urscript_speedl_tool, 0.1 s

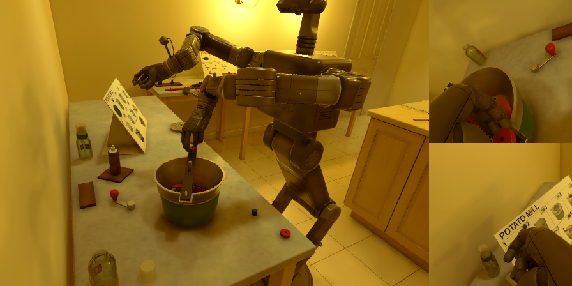R -286 251 995, -57 64 -51, -67 0 75, 27, tips 16 17 106, 16 76 107, 6 44 74, -10 40 66, -22 39 60. L -59 411 828, 0 100 0, 50 0 87, 20, tips 15 -28 124, 23 -62 125, 6 -64 125, -10 -42 56, -22 -42 51. Base. Camera 584, 2 43 90, 100 -5 0

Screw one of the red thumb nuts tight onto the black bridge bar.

speedl(in_tool([0.000, 0.000, 0.000, 0.00, 0.00, 0.00]), a=5) # right
rq_move(182) # right
set_thumb([0.000, 0.000, 0.000]) # right
set_index([0.000, 0.000, 0.000]) # right
set_middle([0.000, 0.000, 0.000]) # right
set_ring([0.000, 0.000, 0.000]) # right
set_little([0.000, 0.000, 0.000]) # right
speedl(in_tool([-0.004, 0.004, -0.009, -0.01, 0.02, 2.16]), a=5) # left
rq_move(241) # left
set_thumb([0.000, 0.000, 0.000]) # left
set_index([0.000, 0.000, 0.000]) # left
set_middle([0.000, 0.000, 0.000]) # left
set_ring([0.000, 0.000, 0.000]) # left
set_little([0.000, 0.000, 0.000]) # left
set_base([0.000, 0.000, 0.00])
